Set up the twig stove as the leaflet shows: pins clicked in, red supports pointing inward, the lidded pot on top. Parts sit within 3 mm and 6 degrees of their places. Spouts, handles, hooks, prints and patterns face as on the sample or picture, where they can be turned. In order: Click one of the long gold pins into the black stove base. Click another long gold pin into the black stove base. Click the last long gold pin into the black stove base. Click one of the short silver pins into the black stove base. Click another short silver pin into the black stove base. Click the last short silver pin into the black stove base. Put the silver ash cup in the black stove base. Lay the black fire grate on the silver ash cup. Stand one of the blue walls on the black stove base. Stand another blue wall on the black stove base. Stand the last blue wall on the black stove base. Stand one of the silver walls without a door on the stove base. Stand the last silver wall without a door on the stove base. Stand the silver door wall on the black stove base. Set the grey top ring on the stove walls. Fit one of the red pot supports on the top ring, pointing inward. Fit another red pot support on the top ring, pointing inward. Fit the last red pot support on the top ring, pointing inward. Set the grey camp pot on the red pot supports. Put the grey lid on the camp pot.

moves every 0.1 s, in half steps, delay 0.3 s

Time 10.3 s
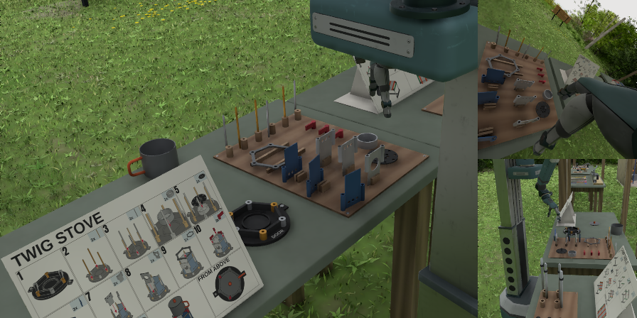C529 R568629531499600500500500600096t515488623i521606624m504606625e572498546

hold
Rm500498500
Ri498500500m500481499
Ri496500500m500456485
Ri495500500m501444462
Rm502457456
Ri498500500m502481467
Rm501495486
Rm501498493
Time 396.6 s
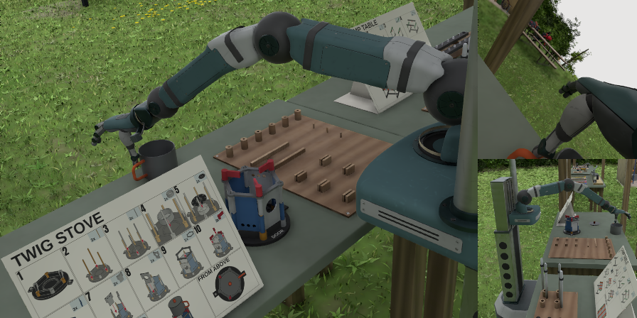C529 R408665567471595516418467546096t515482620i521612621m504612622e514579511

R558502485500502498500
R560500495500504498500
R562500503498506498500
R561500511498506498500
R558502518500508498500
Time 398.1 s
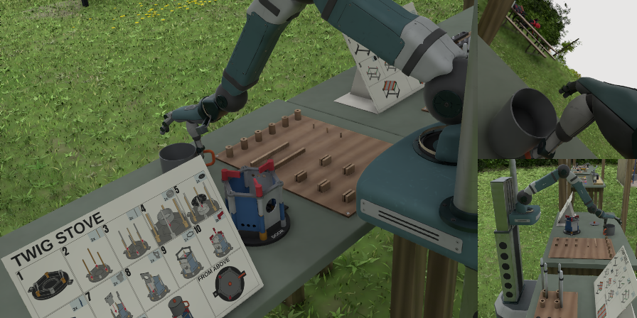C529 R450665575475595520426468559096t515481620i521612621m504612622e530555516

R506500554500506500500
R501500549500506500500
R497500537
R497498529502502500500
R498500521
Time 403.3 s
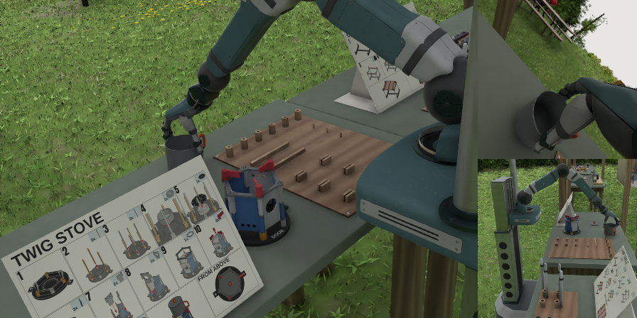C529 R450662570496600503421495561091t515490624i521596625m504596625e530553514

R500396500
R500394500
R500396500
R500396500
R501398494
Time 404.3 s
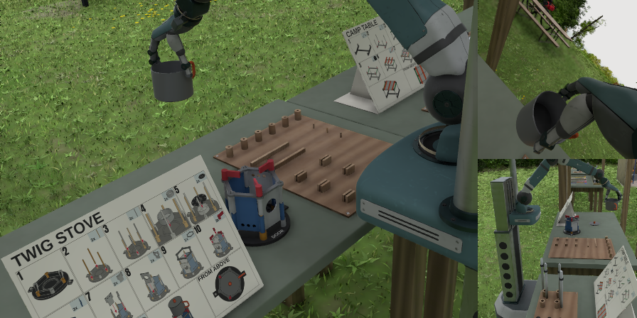C529 R451609569496600503420495560091t515490624i521596625m504596625e546532502

R514486400500486498500
R514494398500486498500
R513498396498484498500
R513500394498484500500
R515500394500482500500
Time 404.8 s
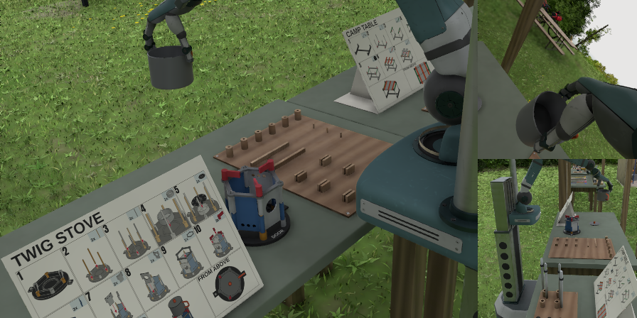C529 R454596547495600503415494552090t515490623i521596625m504595625e556522489

R515500394500482498500
R515500394498482498500
R515500394498480500500t499510502
R515498392500480500500
R515498392498478500500
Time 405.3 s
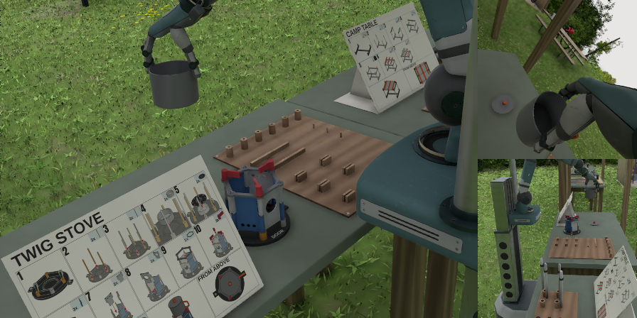C529 R459596519495600503407495537090t515490623i521596625m504595625e567517479

R515500394498478498500
R517500393498478498500
R517500391498476500500
R516498389500476500500
R514498390500476500500
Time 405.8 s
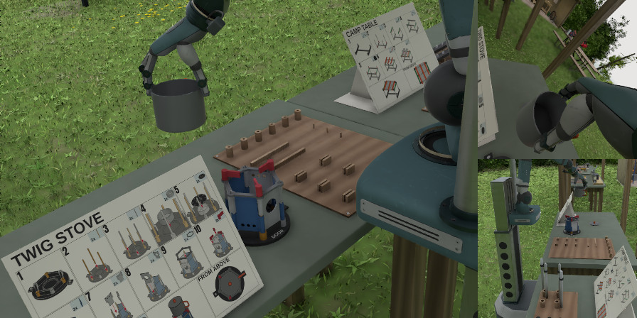C529 R464596491495600502402495519090t515490623i521595625m504595625e577515472

R512500390498476500500
R510500390498474498500
R508498389500474498500
R504498387498474500500
R504500387498476500500
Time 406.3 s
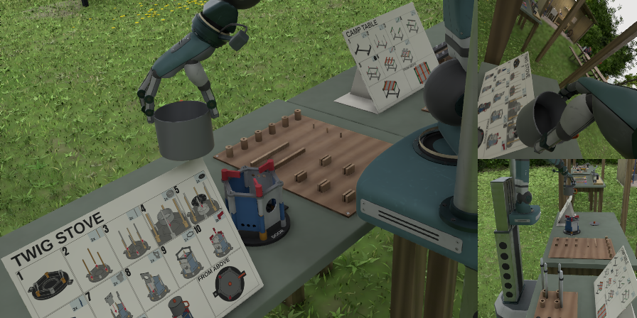C529 R468596463494600500400495496090t515490623i521595625m504595625e583514470

R504504389498476500500
R502510390498476500500t500509502i500491501
R501524394498478500500
R501546406500482500500
R501558427500486500500
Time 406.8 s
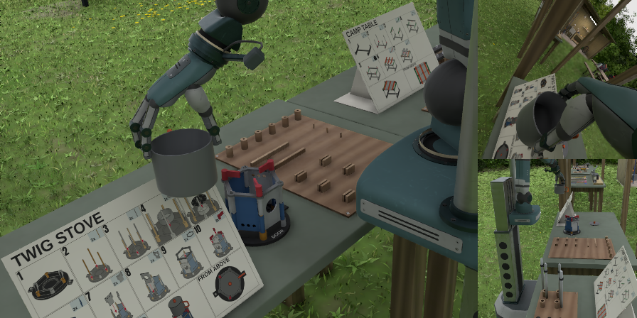C529 R470596435495600499404495473090t515490623i521595625m504595625e579515469

R502564455498492500500
R502554477498496500500
R500532490
R501514496
R502506498
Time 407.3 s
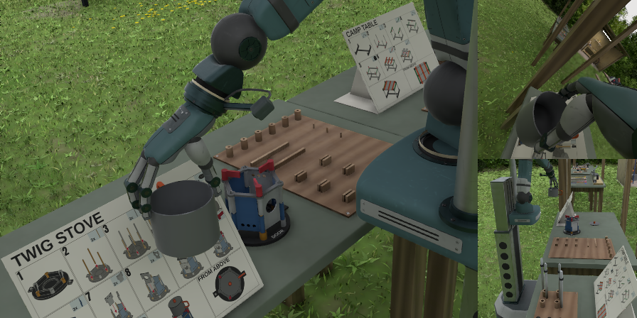C529 R470608415495600498409495459090t515490623i521595625m504595625e569517463

R500500500
hold
hold
hold
hold
B498500497
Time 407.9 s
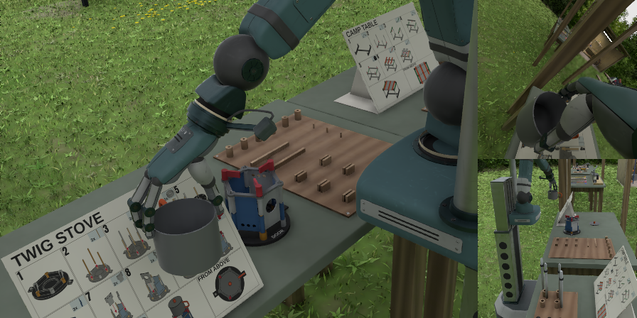C529 R470613413495600498409495458090t515490623i521595625m504595625e567517461

B496500491
Rt501509503i499491501 B493500484
B490500478
B486500472
B483500467
R500500502 B481501461
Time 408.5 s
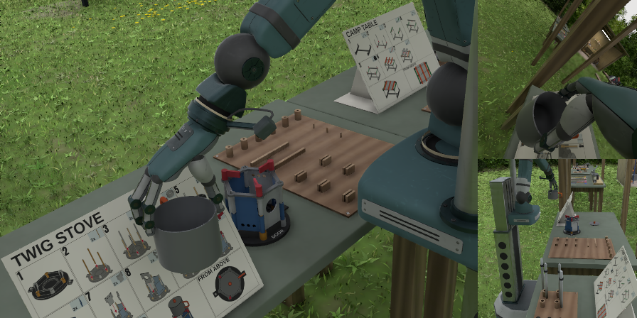C529 R470613415495600498408495460091t515489623i521595625m504595625e568517461

B479501455
B476501450
R500498500500500500500 B473501446
B471502441
B469502436
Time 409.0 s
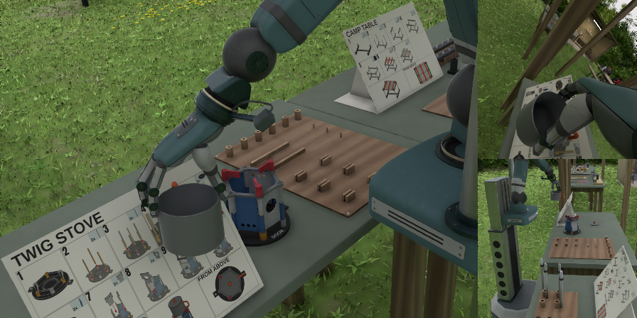C529 R471613426495600499404495473092t515487623i521595625m504595625e574517458

B467502433
B465502430
B463503426
B462503423
B461503421
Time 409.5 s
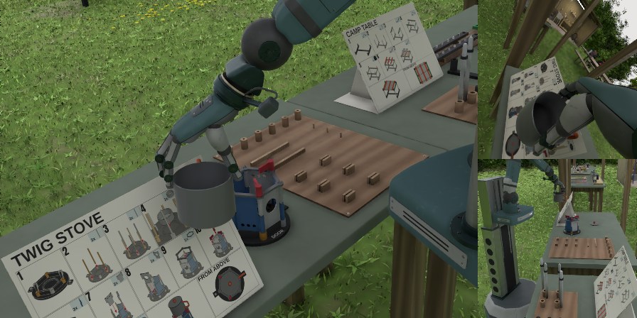C529 R476613443495600500400495496092t515487623i521595625m504595625e584517450

R502500502 B460503420
B460503418
Rt499511503i500492501 B459503417
B459504415
B459504415
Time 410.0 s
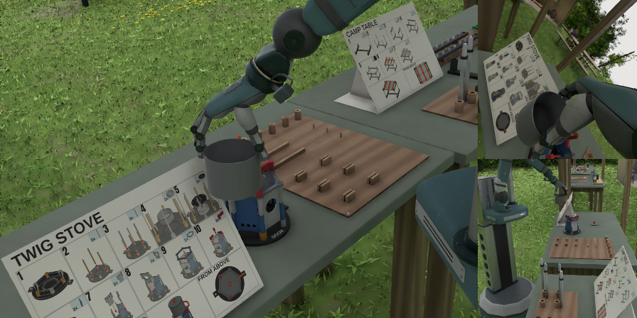C529 R489613462495600502404495526092t516488623i521595625m504595625e594517437

B459504418
B459504420
B460504420
B461503422
R500498502 B462503424
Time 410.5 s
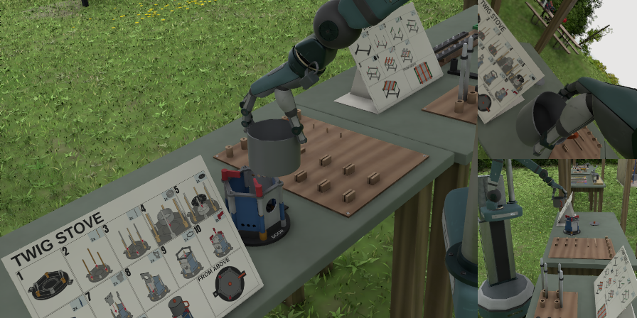C529 R509613478496600503417495555092t515488623i521595625m504595625e600517421

B464503426
B465503428
B467503433
R500500500 B469503437
B471503442
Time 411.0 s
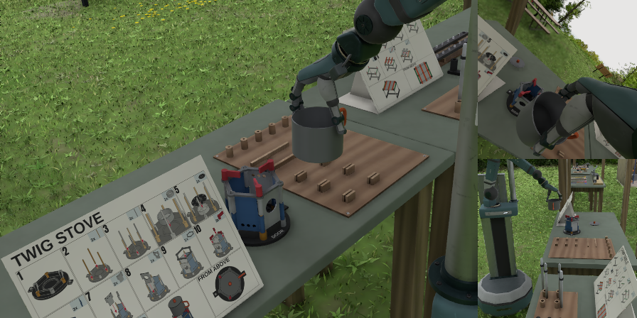C529 R530613486497600504437495578092t515488623i521595625m504595625e600517404

B473502447
R500500500 B475502453
B478502457
B481502462
B483502468
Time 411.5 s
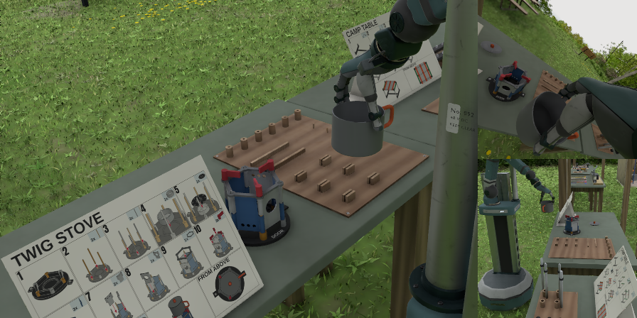C529 R548613488498600505458495591092t515488623i521595625m504595625e597517391

R500498500 B486501474
B489501480
B492501484
R500500500 B495501489
B498501494
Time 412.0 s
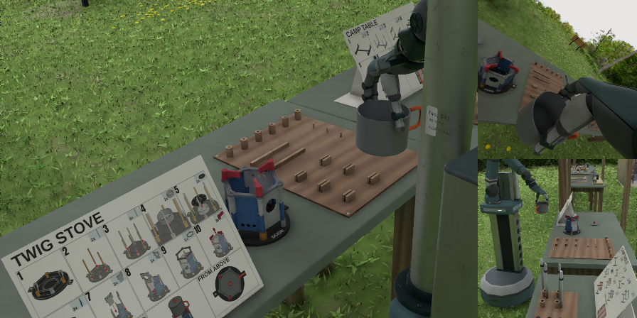C529 R559613486499600505471495596092t515488623i521595625m504595625e593517384

hold
hold
hold
hold
hold
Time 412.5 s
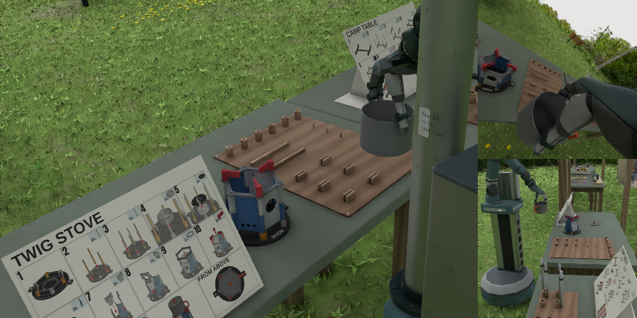C529 R561613485499600505474495597092t515488623i521595625m504595625e592517382

hold
hold
hold
R492500501500498500500 B500500500
R483502505500496500500
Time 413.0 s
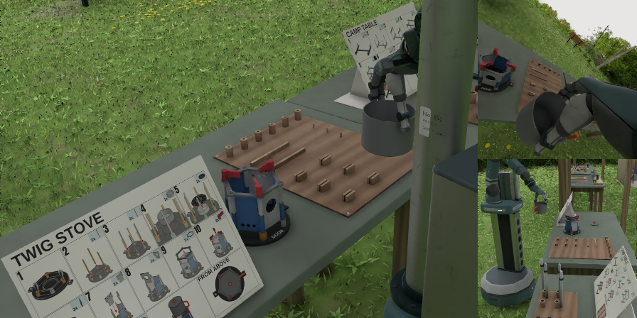C529 R561613486499600505475495597092t515488623i521595625m504595625e592517382

R463506509500492500500
R444512514500488500500
R428514519500486498500
R418514521500484498500
R414516520500484500500
R412516520500484500500
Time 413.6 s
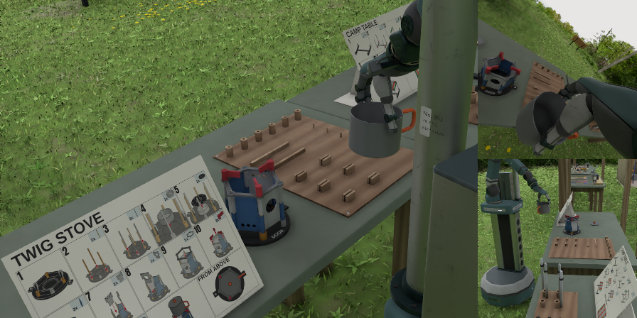C529 R554614488499600505469495595092t515488623i521595625m504595625e590519386

R412516520500486500500
R412516520500486500500
R412514520500486500500
R412514520500486500500
R412516520500486500500
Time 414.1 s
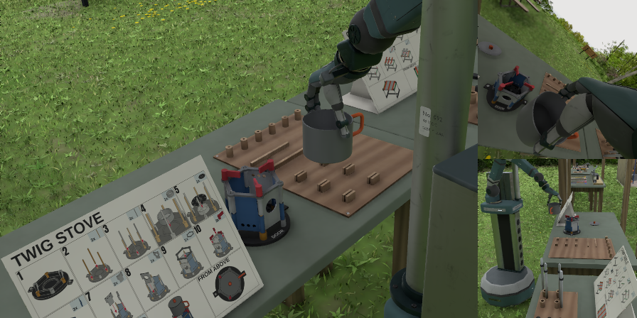C529 R529619495500600504455496589092t515488623i521595625m504595625e578526400

R414516520500488500500
R416514519502488500500
R422514518502490500500
R442522515500492500500
R461528509
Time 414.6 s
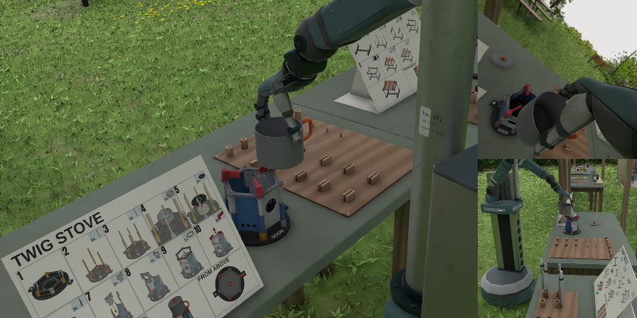C529 R508623500501600503445498583092t515488623i521595625m504595625e569535408

R482528503
R494524499
R500516498t501511503i499491501m501496500
R500508498
hold
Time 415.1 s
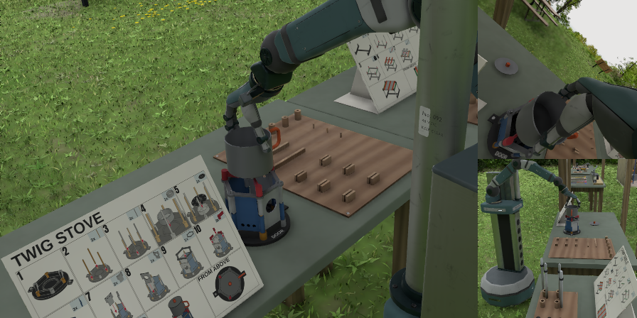C529 R494630504501600503440498580092t515488623i521595625m504595625e561544414

hold
hold
Rt500505502i500496501m500498500
Rt500501500i501500500m500500501
Rt500498499i500502500m500502500
Rt500497498i500504500m500504500
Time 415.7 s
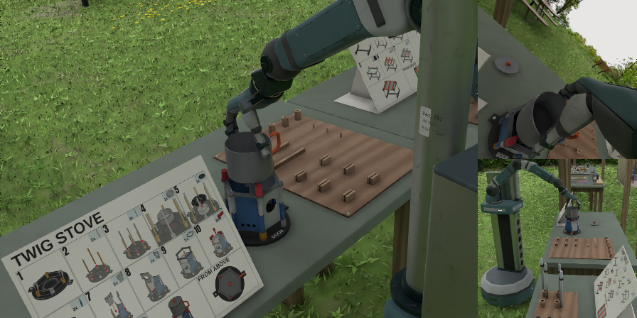C529 R494632503501600504440497580094t515487623i521595626m504595625e560545414

Rt500492496i499512498m500513499
Ri500511497m500512498
Rt500499500i500507498
Rt500505502m500503499
Rt501506503
hold
